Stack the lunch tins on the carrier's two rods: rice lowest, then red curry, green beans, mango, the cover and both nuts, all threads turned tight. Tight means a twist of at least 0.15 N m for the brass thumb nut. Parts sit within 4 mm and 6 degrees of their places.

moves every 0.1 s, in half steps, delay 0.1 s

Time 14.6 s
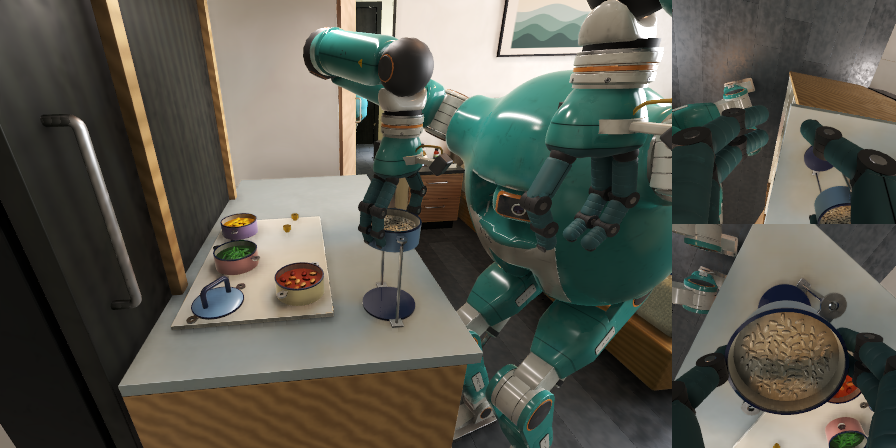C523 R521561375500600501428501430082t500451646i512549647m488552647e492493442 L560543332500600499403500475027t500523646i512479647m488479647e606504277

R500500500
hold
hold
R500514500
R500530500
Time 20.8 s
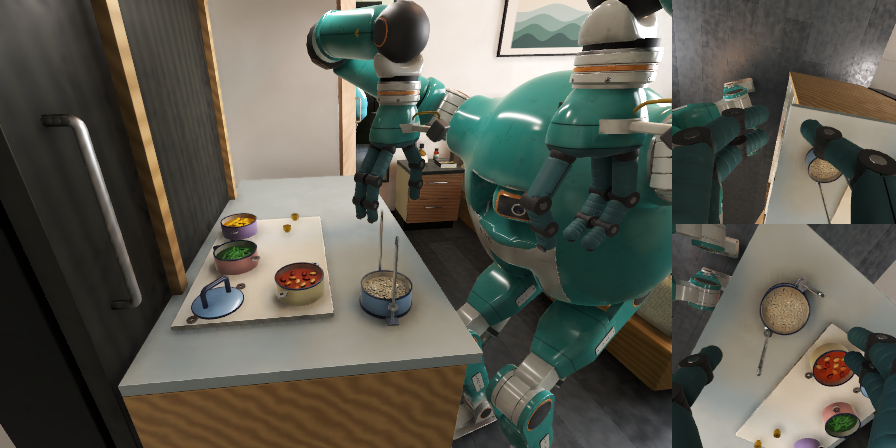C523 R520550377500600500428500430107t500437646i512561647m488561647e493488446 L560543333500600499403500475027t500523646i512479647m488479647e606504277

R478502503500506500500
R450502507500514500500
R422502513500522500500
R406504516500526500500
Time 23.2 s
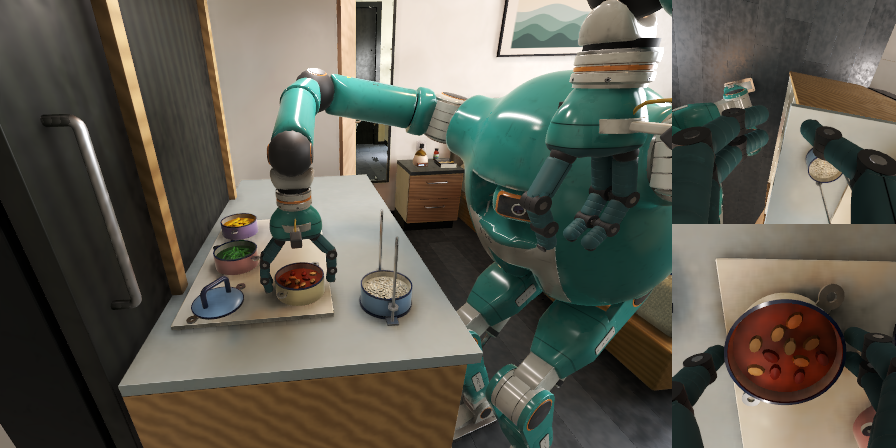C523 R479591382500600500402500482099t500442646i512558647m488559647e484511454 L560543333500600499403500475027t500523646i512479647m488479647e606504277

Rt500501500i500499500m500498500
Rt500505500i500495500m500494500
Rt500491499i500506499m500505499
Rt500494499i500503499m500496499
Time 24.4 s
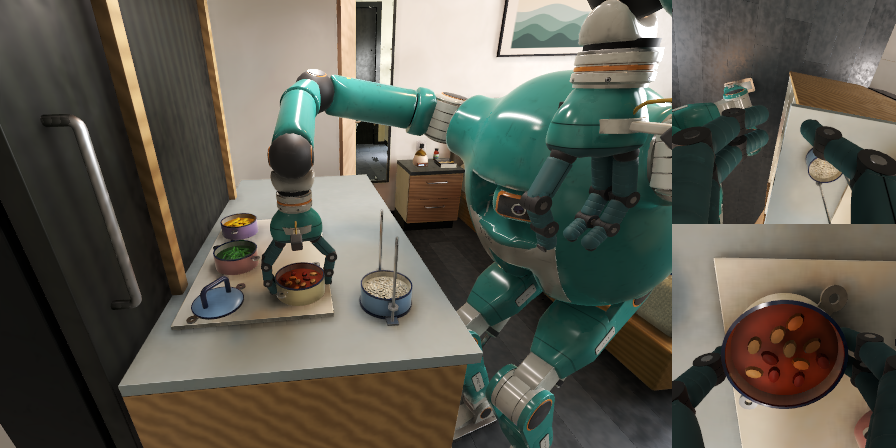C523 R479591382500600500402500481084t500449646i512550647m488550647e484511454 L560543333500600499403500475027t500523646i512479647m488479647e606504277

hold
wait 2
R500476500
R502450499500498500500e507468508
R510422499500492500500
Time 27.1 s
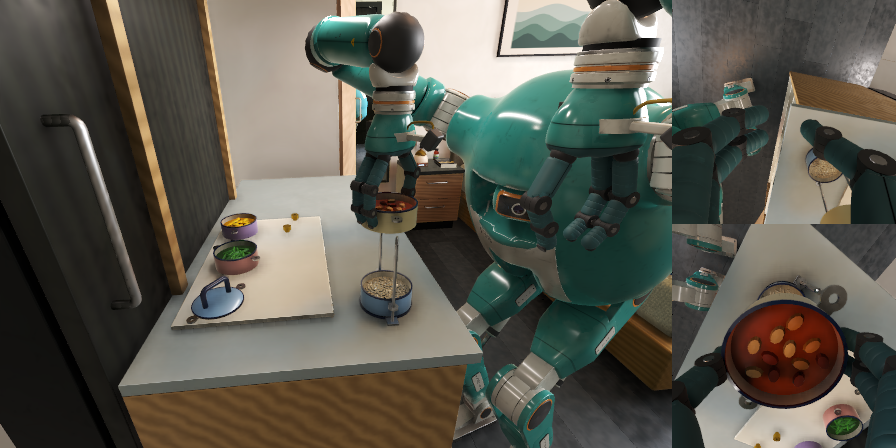C523 R518553377500600500428500431084t500449646i512550647m488550647e492489446 L560543333500600499403500475027t500523646i512479647m488479647e606504277

R500524500
R500518500
R500514500
R500512500
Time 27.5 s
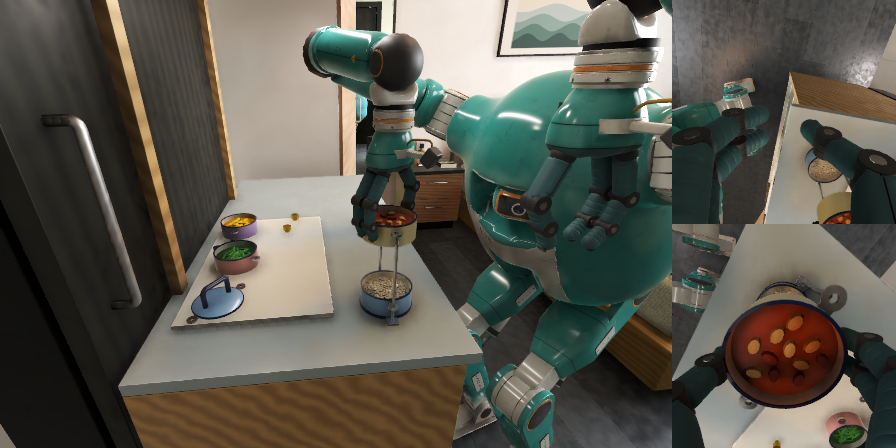C523 R519559377500600500428500431084t500449646i512550647m488550647e491492446 L560543333500600499403500475027t500523646i512479647m488479647e606504277

R500508500
hold
hold
hold
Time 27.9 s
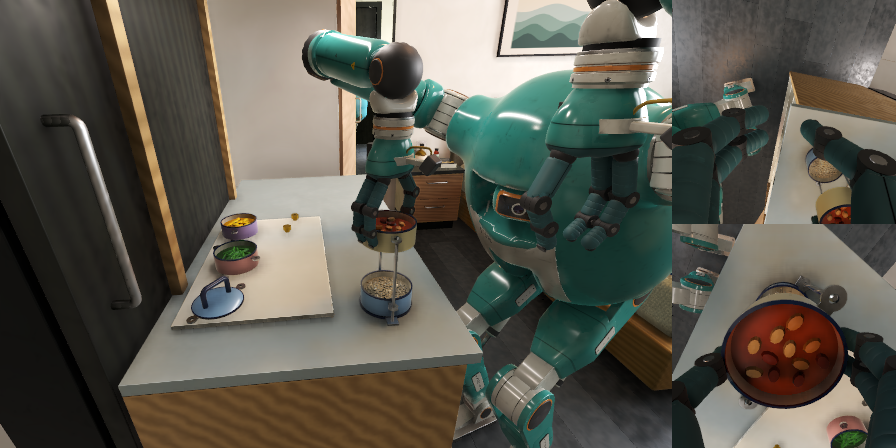C523 R519561377500600500428500431084t500449646i512550647m488550647e491493445 L560543332500600499403500475027t500523646i512479647m488479647e606504277

R500508500
R500522500
R500530500
R500528500e498508494
R500528500e499508492
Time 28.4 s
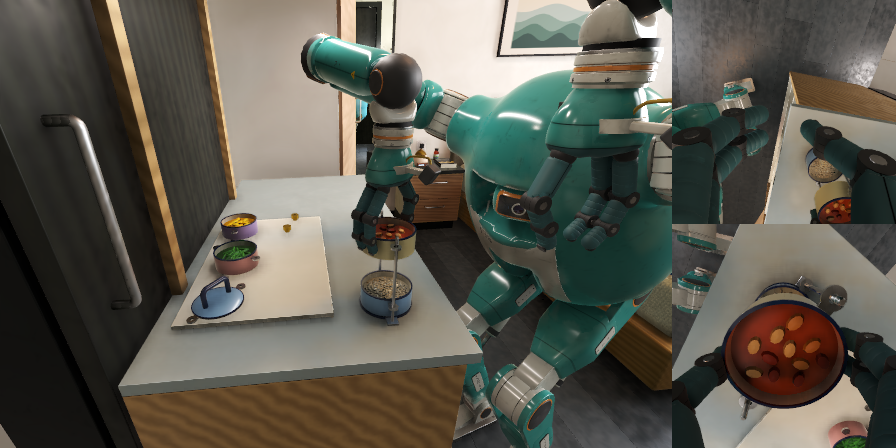C523 R519565377500600500428500431084t500449646i512550647m488550647e490495445 L560543333500600499403500475027t500523646i512479647m488479647e606504277

R500528500e497512492
R500530500e495516493
R500528500e497512492
R500528500
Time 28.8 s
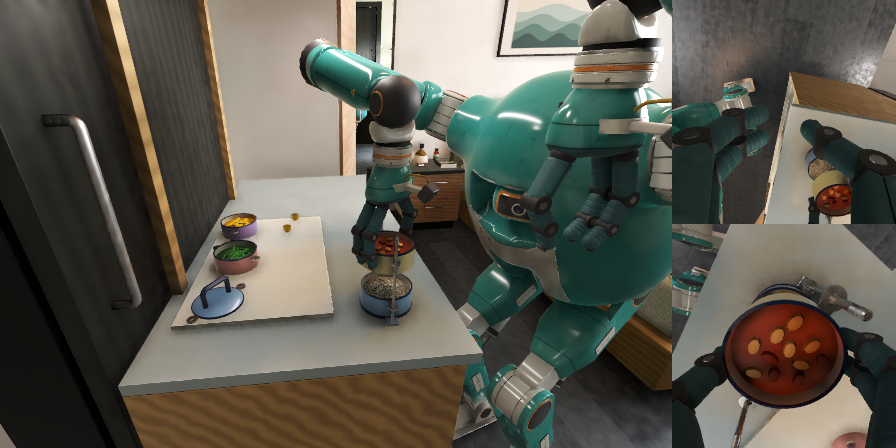C523 R519572377500600500428500431084t500449646i512550647m488550647e489498443 L560543333500600499403500475027t500523646i512479647m488479647e606504277

R500528500
R500528500
R500528500
R500528500
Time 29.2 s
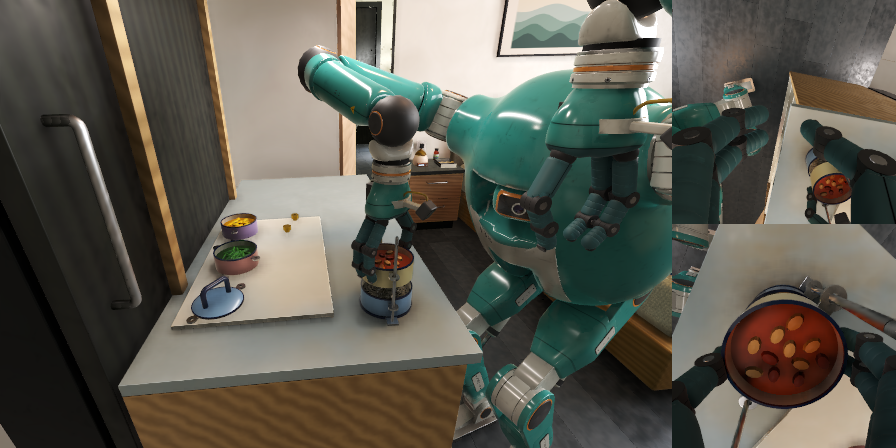C523 R519579377500600500428500431084t500449646i512550647m488550647e488501442 L560543333500600499403500475027t500523646i512479647m488479647e606504277

R500524500
R500514500
hold
hold
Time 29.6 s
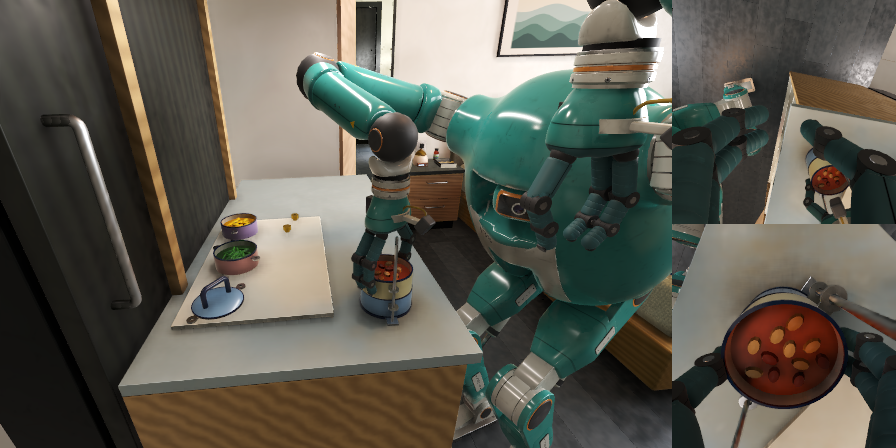C523 R519584377500600500428500431084t500449646i512550647m488550647e488504441 L560543333500600499403500475027t500523646i512479647m488479647e606504277

R500502500t500519499i500487500m500483499
Rt500499500i500500501m500500501
Rt500498500i500501500m500501500
Rt500498500i500503500m500503500
Rt500497500i500503500m500503500
Rt500493500i500507500m500507500
Rm500505500
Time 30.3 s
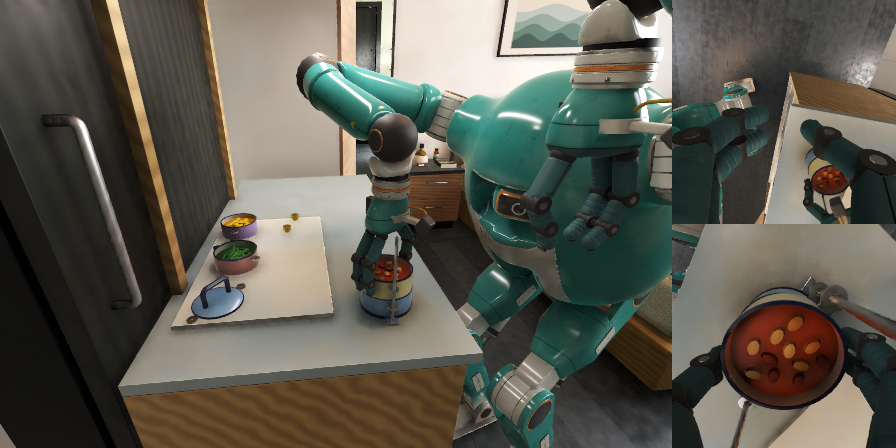C523 R519584377500600500428500431091t500445646i512553648m488553647e488504441 L560543333500600499403500475027t500523646i512479647m488479647e606504277

Rt500496500i500503499
Rt500499500
Rt500501499
R500488500t500497500i500504500m500504500
R500466500
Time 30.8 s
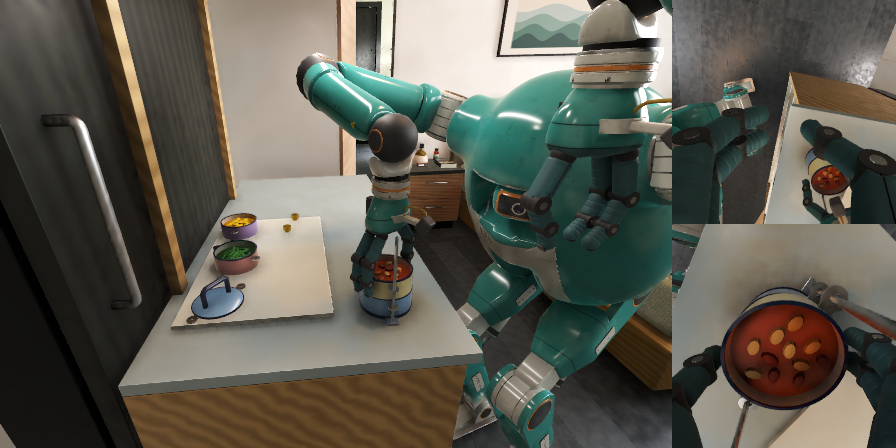C523 R519584377500600500428500431100t500441646i512557647m488558647e488504441 L560543333500600499403500475027t500523646i512479647m488479647e606504277

R498438501i500504500e510464511
R500414500m500502499e514452516
R502400499e517450517
R500398500e518454515
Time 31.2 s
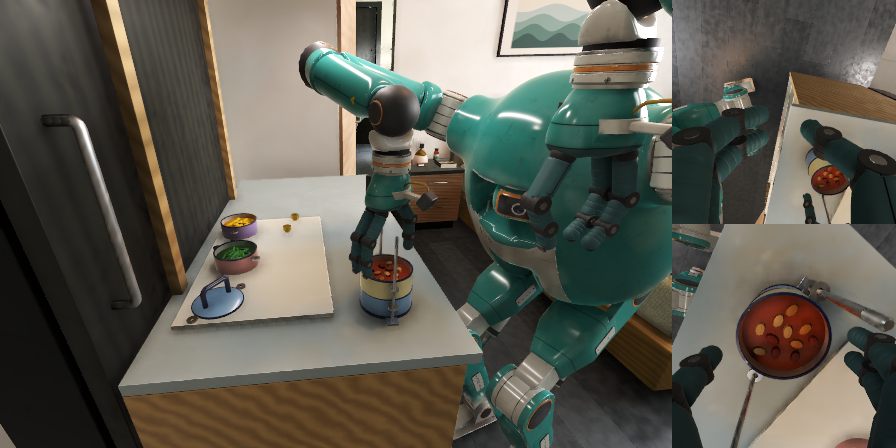C523 R519572377500600500428500431107t500437646i512561647m488561647e489497444 L560543333500600500403500475027t500523646i512479647m488479647e606504277

R501408502502498499500e517460511
R501428502
R500454500
R500482500
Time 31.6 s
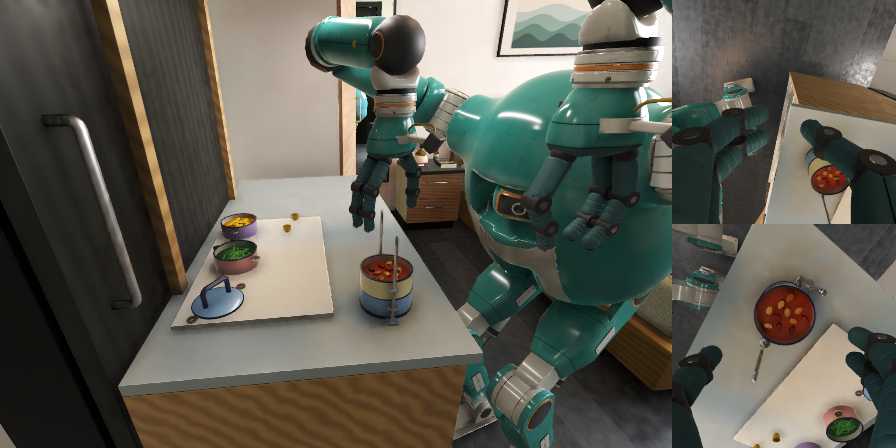C523 R519554377500600500428500430107t500437646i512561647m488562646e493488446 L560543333500600499403500475027t500523646i512479647m488479647e606504277

hold
hold
hold
R477500508500494500500
R455502516500486500500
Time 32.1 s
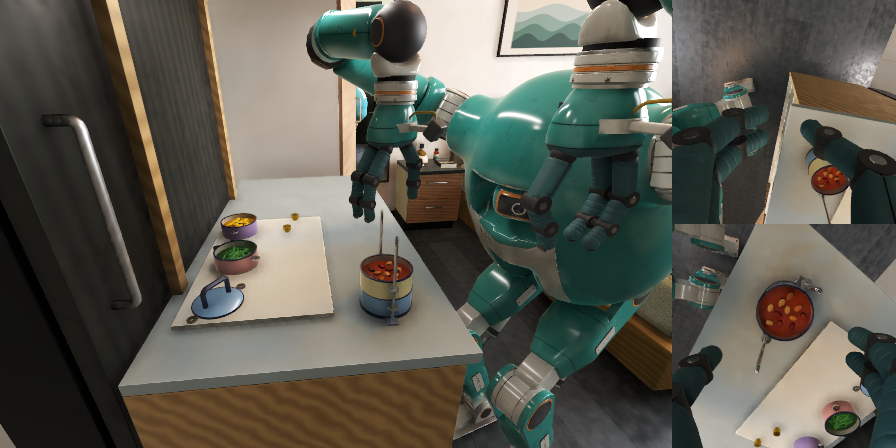C523 R519550377500600500428500430107t500437646i512561647m488562646e493488447 L560543333500600499403500475027t500523646i512479647m488479647e606504277

R431504526500476500500
R414504534500470500500
R406506539500468500500e488522555
R406508539500468500500
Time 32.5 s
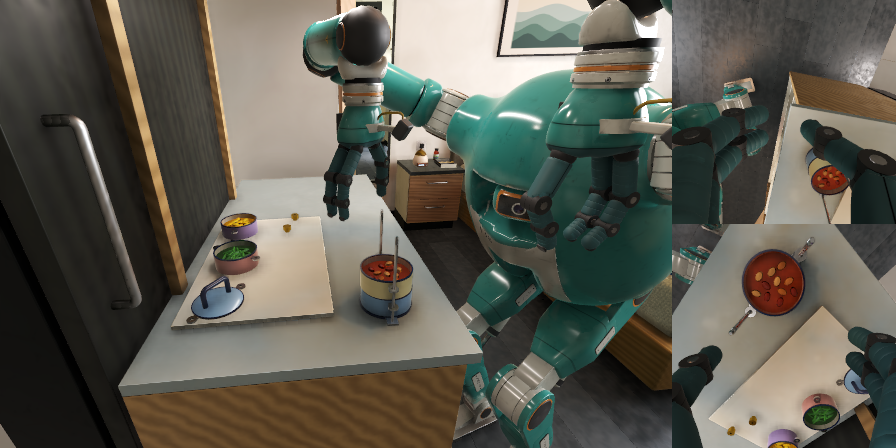C523 R505550382500600500440500420107t500437646i512561647m488562646e490492455 L560543333500600500403500475027t500523646i512479647m488479647e606504277

R405516537501466502500
R407524537501466502500
R411534535500466500500
R413540535500466500500
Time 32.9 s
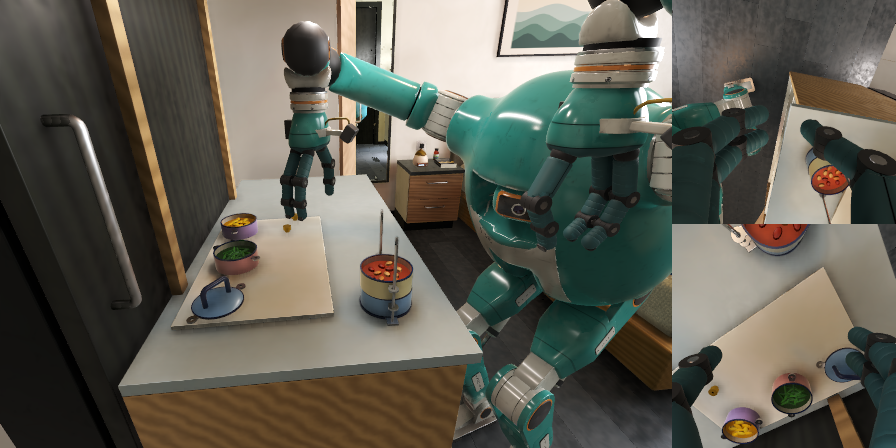C523 R485554390500600500462500408107t500437646i512561647m488562646e488498465 L560543333500600500403500475027t500523646i512479647m488479647e606504277

R413544535501466502500
R414544534501466502500e495522517
R414544534501466502500
R414544532500466500500
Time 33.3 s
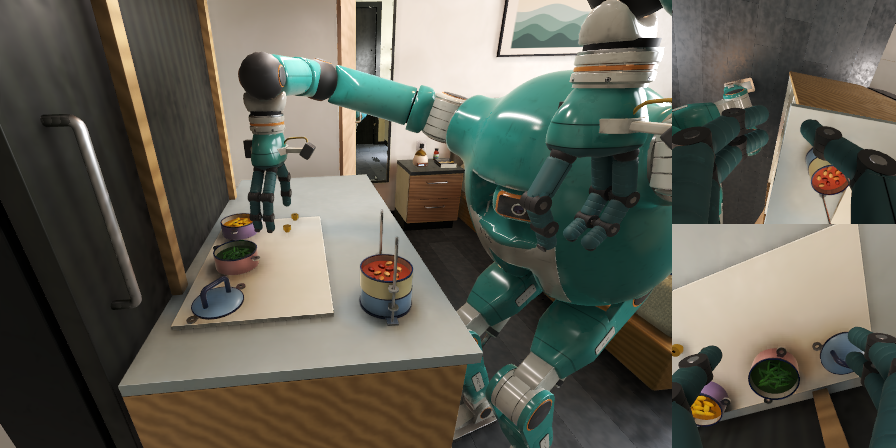C523 R466563398500600500486500401107t500437646i512561647m488562646e486505470 L560543333500600499403500475027t500523646i512479647m488479647e606504277

R416548532500468500500
R421548530501468502500
R437540526501472502500
R456532520500480500500
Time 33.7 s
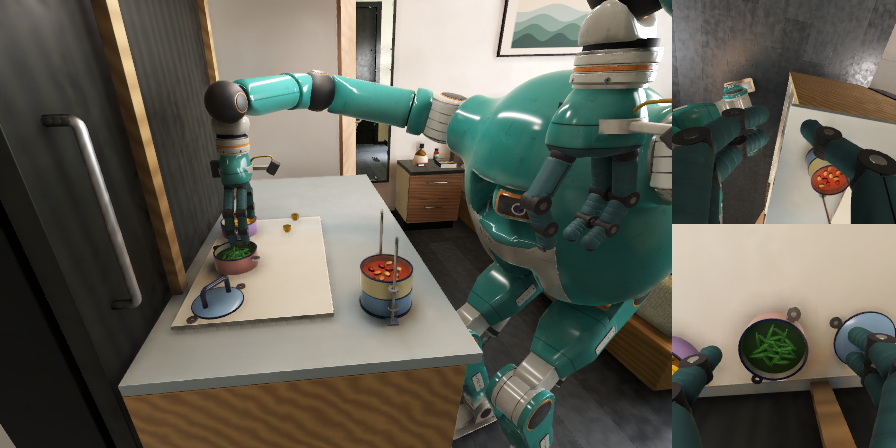C523 R447573405500600500511500401107t500437646i512561647m488562646e484512470 L560543333500600499403500475027t500523646i512479647m488479647e606504277

R477518508501490502500
R492506501
hold
hold
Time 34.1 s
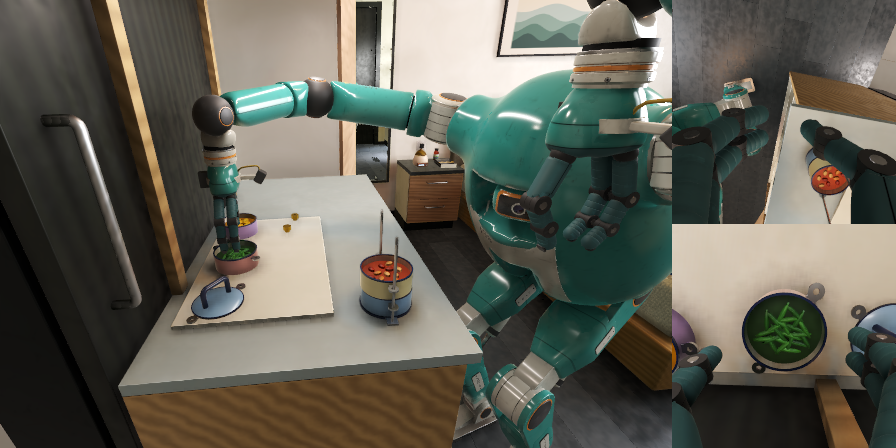C523 R441577408500600501520501402107t500437646i512561647m488562646e484515469 L560543333500600499403500475027t500523646i512479647m488479647e606504277

R500516500
R498532501
R498544501
R497546499t500503500i500497500m500496500e499512498
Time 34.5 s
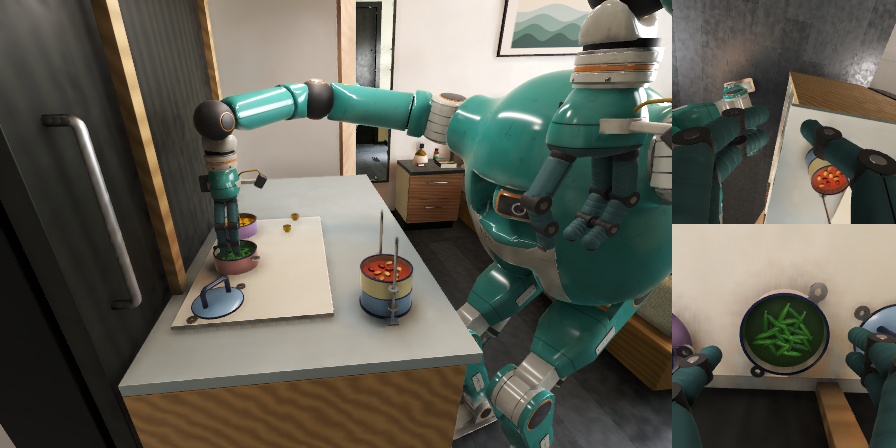C523 R441580408500600501520501402107t500437646i512561647m488562646e483516469 L560543333500600499403500475027t500523646i512479647m488479647e606504277

R500546500t500507501i500496501m500495501
R499538498t500503500i500498500m500497500
R500524500t500506501i500496501m500495501
R500506500t500513501i500490501m500489501
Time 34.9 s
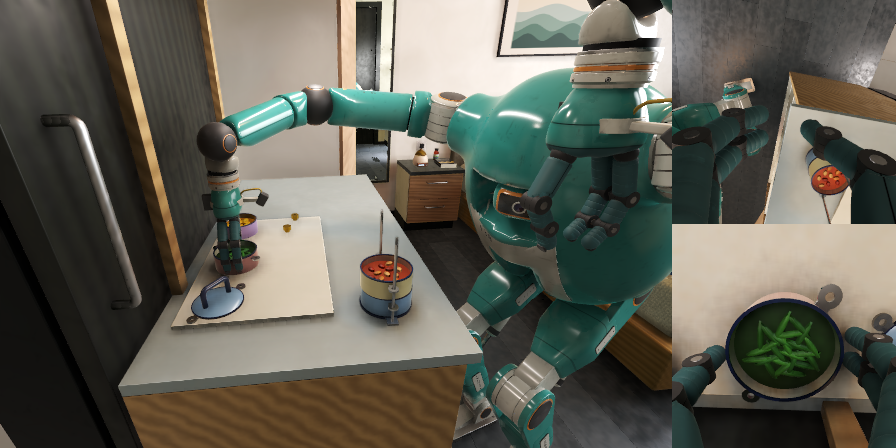C523 R441590408500600501520501402100t500442646i512559647m488558647e483520468 L560543333500600499403500475027t500523646i512479647m488479647e606504277

Rt500501500i500499500m500497500
Rt500495499i500502499m500503500
Rt500491498m500506499
Rt500496499i500495499m500501499
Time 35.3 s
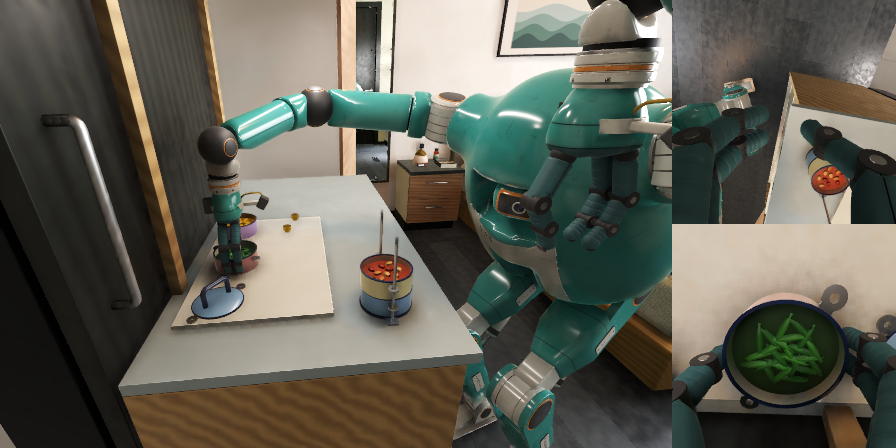C523 R441591408500600501520501402090t500447647i512554648m488553647e483520468 L560543333500600499403500475027t500523646i512479647m488479647e606504277

Ri500490500m500501500
Ri500489500
Rt500503500i500501500m500499500
Rt500516501i500493501m500489501
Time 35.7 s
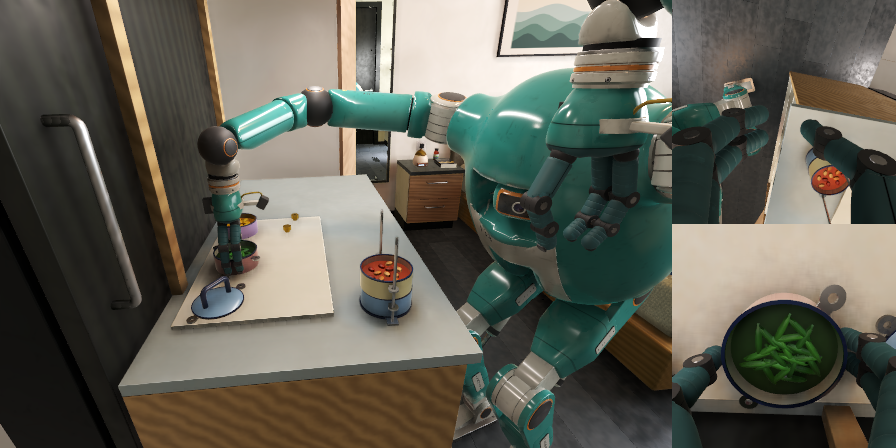C523 R441591408500600501520501402096t500441645i512551647m488557647e483520468 L560543332500600499403500475027t500523646i512479647m488479647e606504277

Rt500529499i500483500m500478500
Rt500539495i500473498m500471499
Rt500535495i500472497
Rt500536494i500470496m500474497
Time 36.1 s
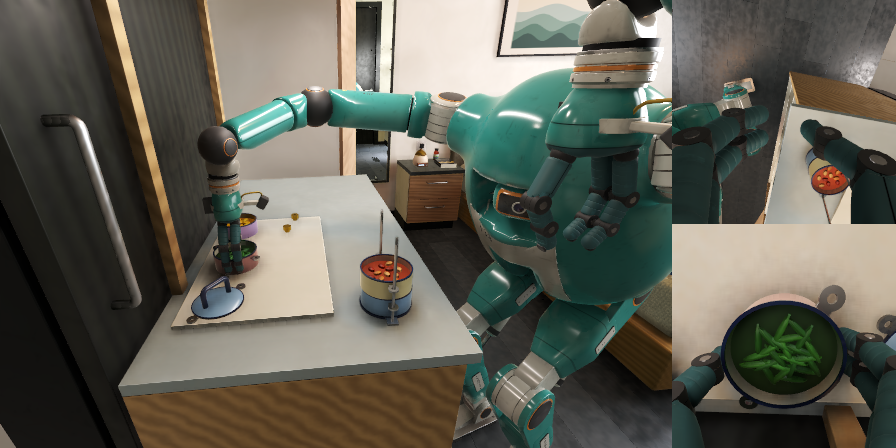C523 R441591408500600501520501402084t500449646i512550647m488550647e483520468 L560543333500600499403500475027t500523646i512479647m488479647e606504277

Rm500473497
hold
Ri500470496
hold
R500488500
R500464500
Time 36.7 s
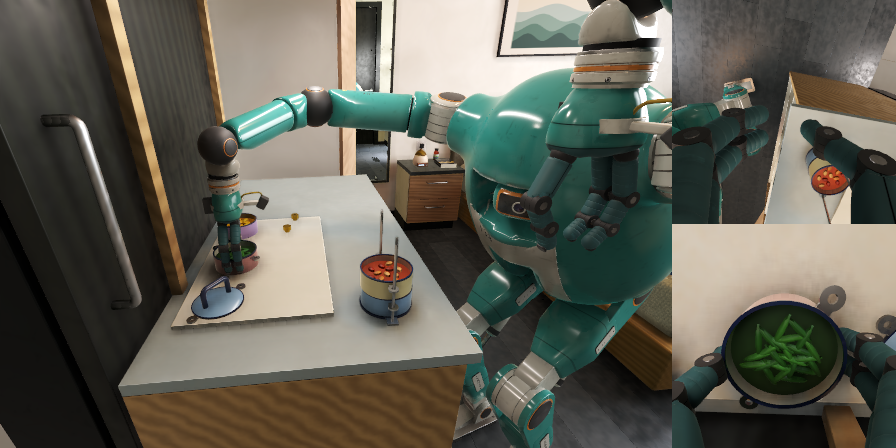C523 R441591408500600501520501402083t500449646i512550647m488550647e483520468 L560543333500600499403500475027t500523646i512479647m488479647e606504277

R506432498498506501500
R521408493498520501500
R537402485500530500500
R558410478499534498500e510452503
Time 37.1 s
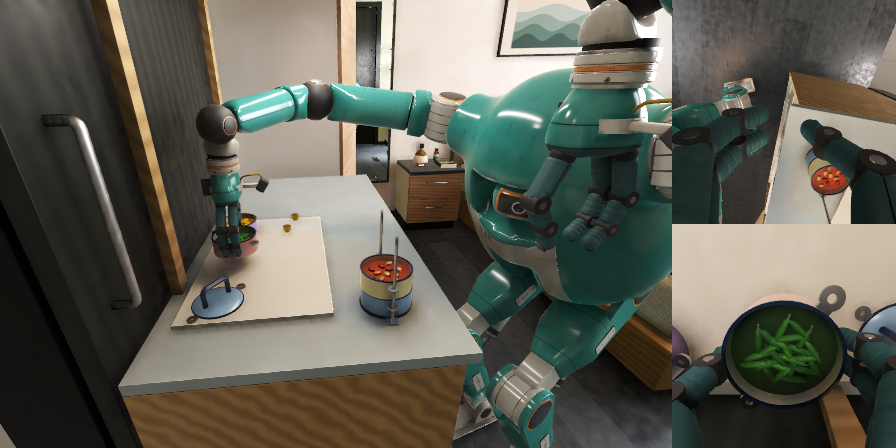C523 R443579407499600500513500401083t500449646i512549647m488550647e484515470 L560543333500600499403500475027t500523646i512479647m488479647e606504277

R574424470499534498500e511454502
R586438466500534500500e511460500
R591446464500534500500
R593448463500532500500
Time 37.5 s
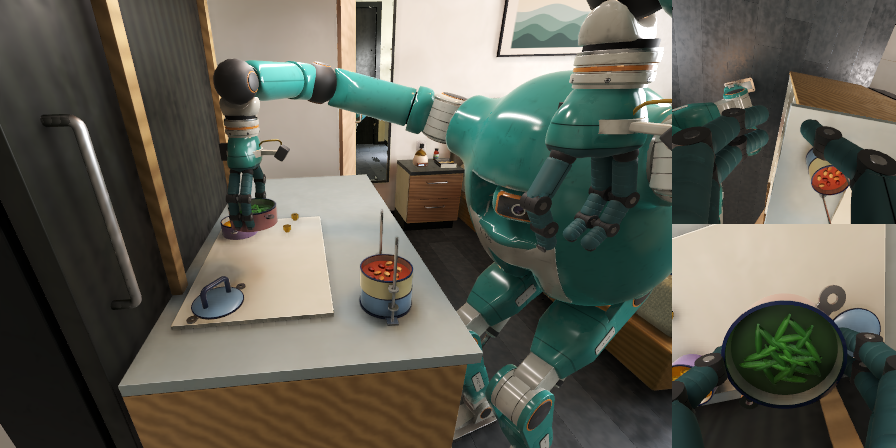C523 R458562401500600500488500401083t500449646i512549647m488550647e486506470 L560543333500600500403500475027t500523646i512479647m488479647e606504277

R593450463499532498500
R593452463499534498500
R595458463499534498500e511464471
R598470459500534500500e512464462
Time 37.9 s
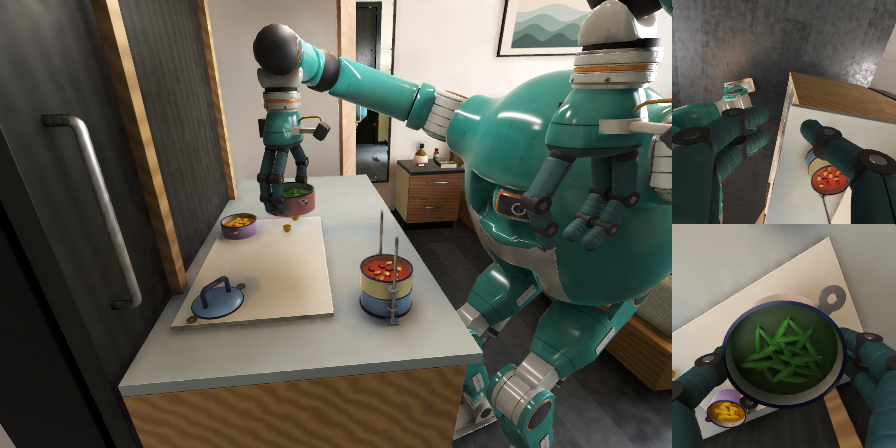C523 R478552393500600500464500407083t500449646i512549647m488550647e488499467 L560543333500600499403500475027t500523646i512479647m488479647e606504277

R600482459500534500500e512468456
R601492456499534498500e513472451
R599498457499534498500e514474449
R596500460499532498500e515476446
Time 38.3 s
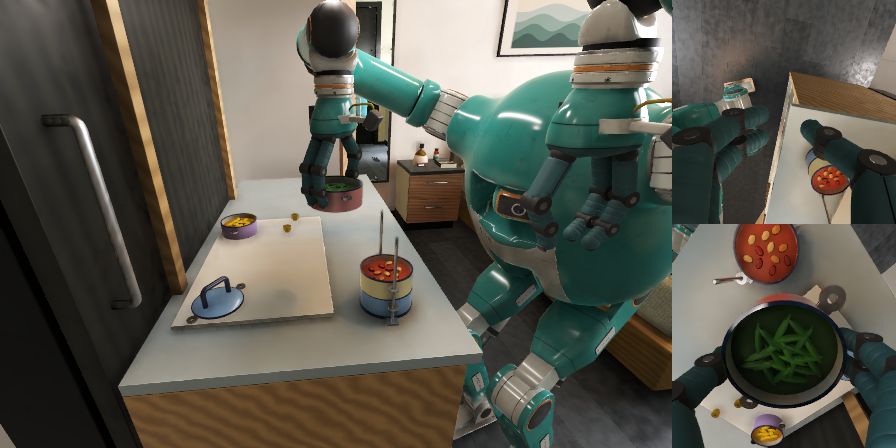C523 R500547384500600500442500419083t500449646i512549647m488550647e490492458 L560543333500600499403500475027t500523646i512479647m488479647e606504277

R577504467500526500500e513482453
R550514478500516500500e508494468
R524518490499508498500e503500484
R509510497
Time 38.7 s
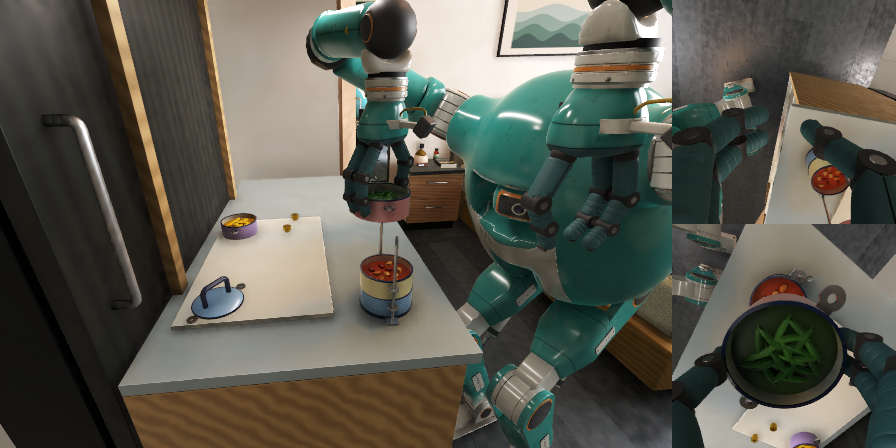C523 R515548377499600500428500430083t500449646i512549647m488550647e493488447 L560543332500600499403500475027t500523646i512479647m488479647e606504277

hold
hold
hold
R504510501
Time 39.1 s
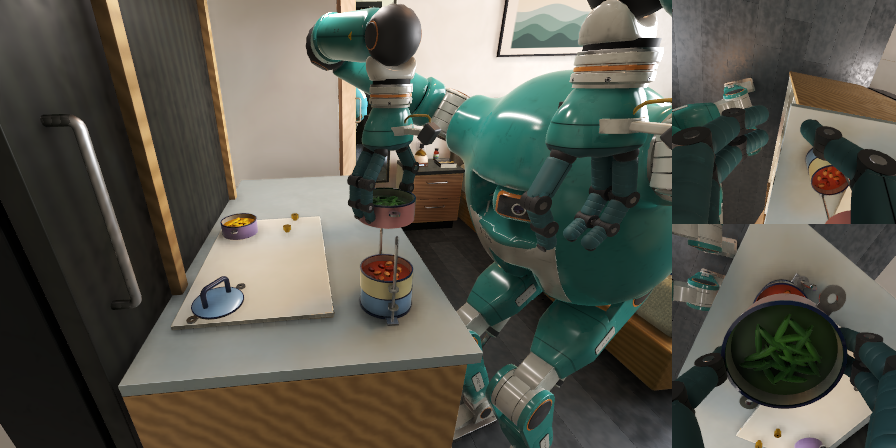C523 R517551376500600500427500432083t500449646i512549647m488550647e493488447 L560543333500600499403500475027t500523646i512479647m488479647e606504277

R510522499502502499500
R508530499
R502528499502500499500
R500524500
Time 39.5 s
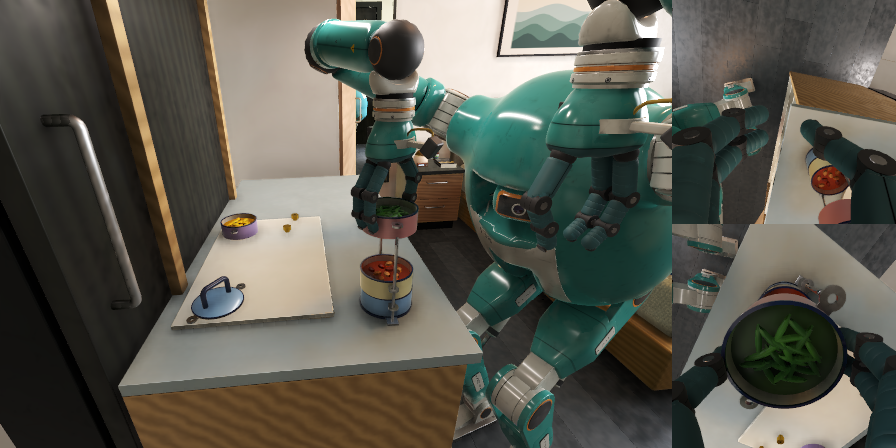C523 R519555376501600501426501433083t500449646i512549647m488550647e492490445 L560543332500600500403500475027t500523646i512479647m488479647e606504277

R500518500
R500514500
R500512500
R500508500
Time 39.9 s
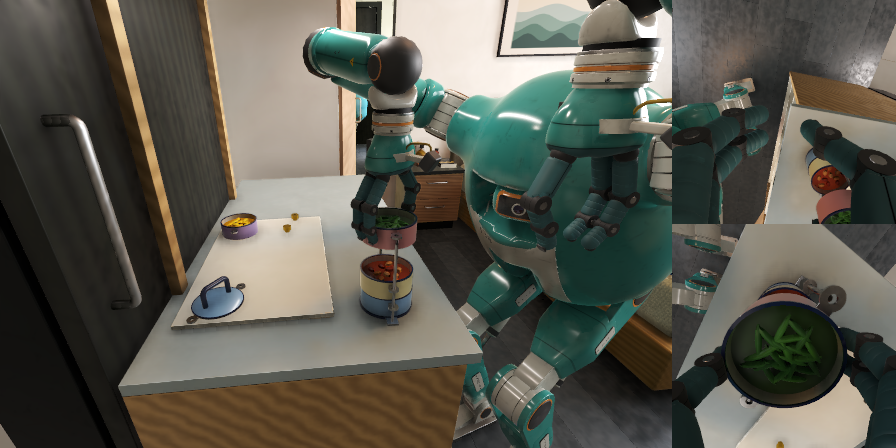C523 R519560376501600501426502432083t500449646i512549647m488550647e491492445 L560543333500600499403500475027t500523646i512479647m488479647e606504277

hold
hold
hold
R500510500
R500524500
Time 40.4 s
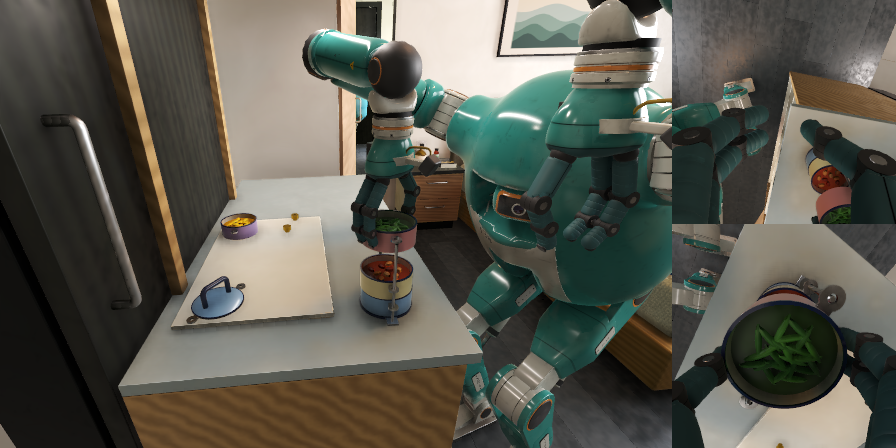C523 R519561376501600501426502432083t500449646i512549647m488550647e491493444 L560543333500600499403500475027t500523646i512479647m488479647e606504277

R500532500
R498532501
R498534501
R500530500e498508494
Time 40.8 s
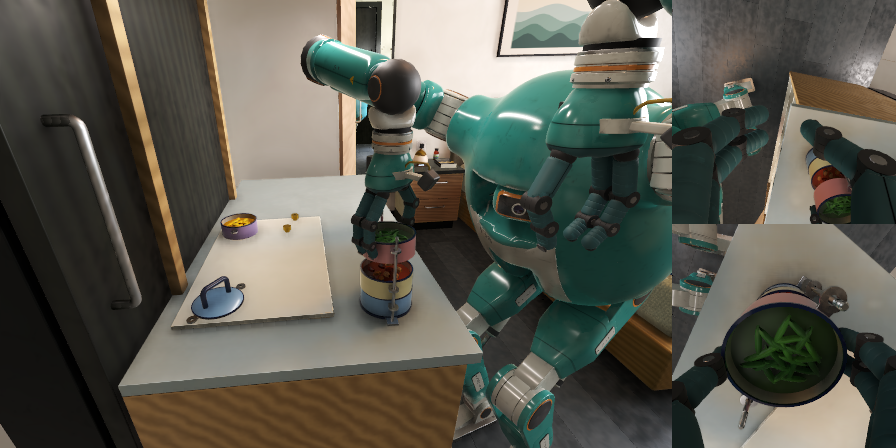C523 R519567376501600501426502432083t500449646i512549647m488550647e490496443 L560543333500600499403500475027t500523646i512479647m488479647e606504277

R500528500
R500524500
R500516500
hold
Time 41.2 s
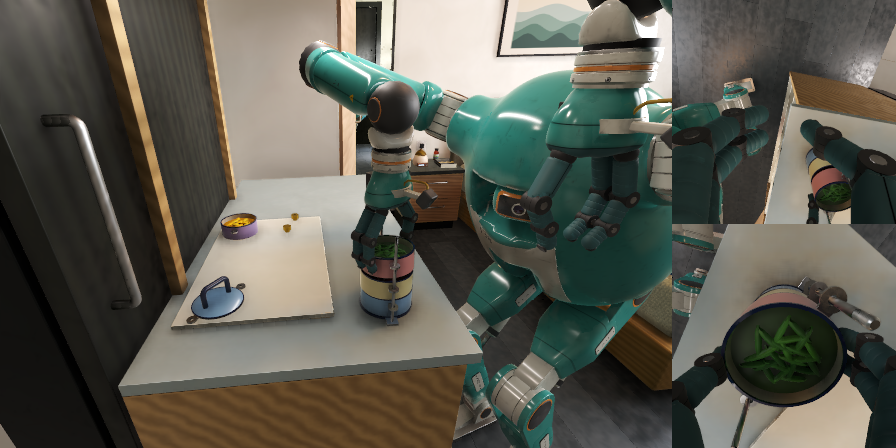C523 R519574376501600501426502432083t500449646i512549647m488550647e489499442 L560543333500600499403500475027t500523646i512479647m488479647e606504277

hold
R500502500t500527497i500477498m500480499
Rt500509500i500492500m500493500
Rt500499500i500501500m500501500
Rt500498500i500502500m500502500
Rt500497500i500503500m500503500
R500500500t500497500i500504500m500504500
Rt500493500i500507500m500507500
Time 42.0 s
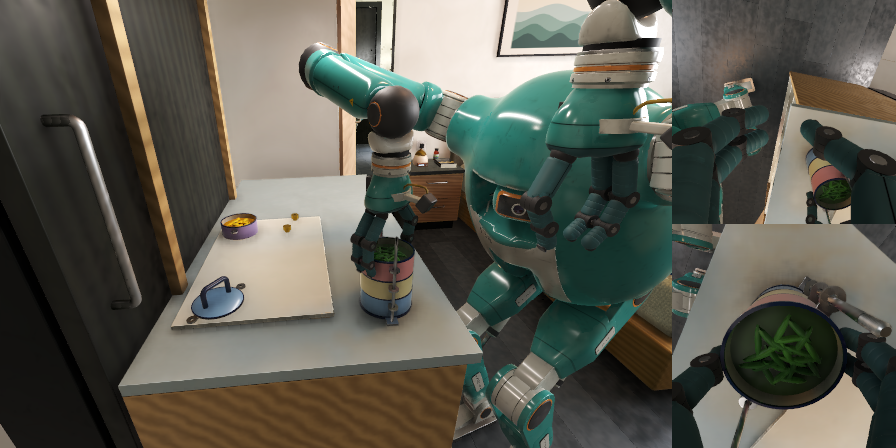C523 R519575376501600501426502432090t500446645i512552647m488553647e489499442 L560543333500600499403500475027t500523646i512479647m488479647e606504277

Rt500495500i500505500m500504500
Rt500497500
hold
R500496500t500498500i500503500m500503500
R500474500t500496500i500504500m500504500
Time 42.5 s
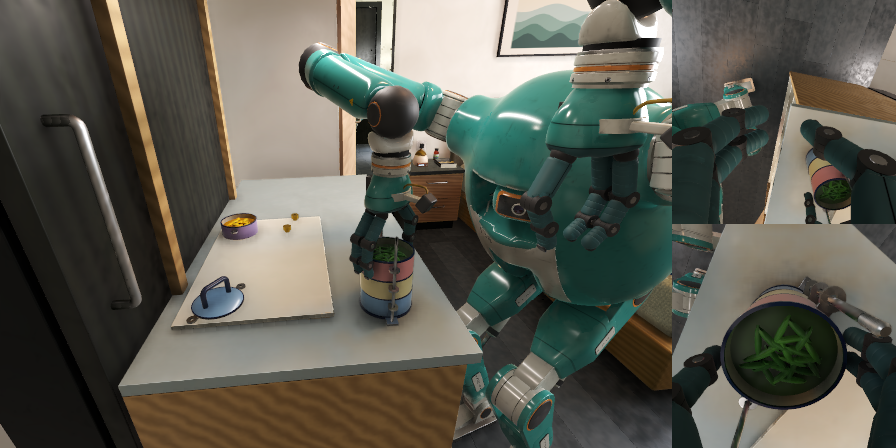C523 R519575376501600501426502432099t500441646i512557647m488557647e489499442 L560543333500600499403500475027t500523646i512479647m488479647e606504277

R500448500498500501500t500497500
R501420502
R501402502498500501500e519452517
R500410500e520454514
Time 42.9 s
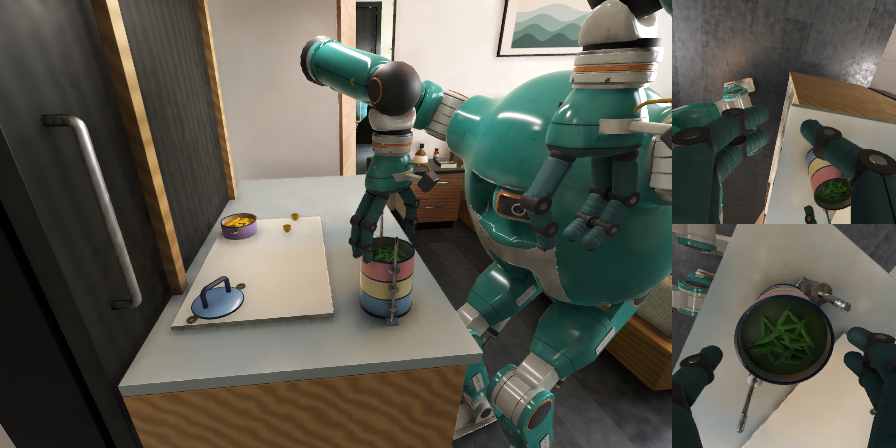C523 R519564376501600500426501432106t500438646i512561647m488561647e490495444 L560543333500600500403500475027t500523646i512479647m488479647e606504277

R503434501
R500464500
R500488500501500502500
R500500500
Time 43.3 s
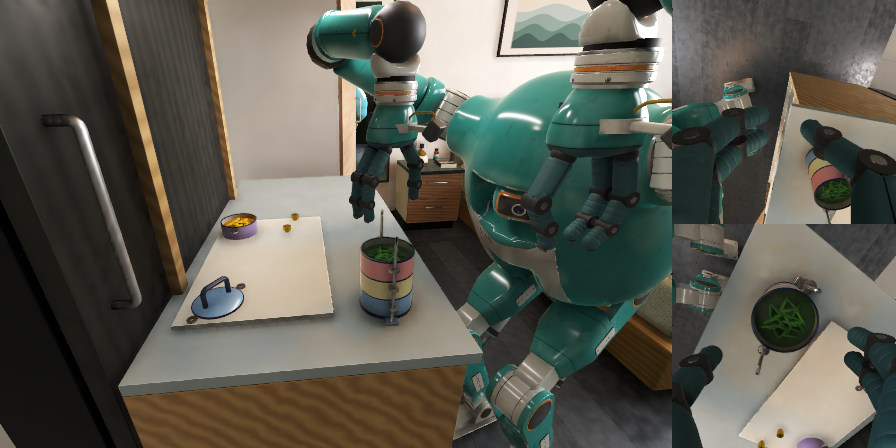C523 R519549377500600500426500432106t500438646i512561647m488561647e493487447 L560543333500600500403500475027t500523646i512479647m488479647e606504277

hold
hold
hold
R480502515500490500500
R458502532500478500500
